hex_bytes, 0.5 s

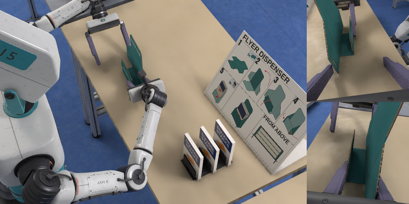R -89 1555 1254, -31 57 76, 92 0 38, 46. L -177 1547 1376, 32 61 -73, -91 -1 -41, 128. Base. Camera 1573, -1 80 60, 100 1 0

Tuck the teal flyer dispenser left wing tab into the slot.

800800800800800800A717F18898327CC801836000800800800
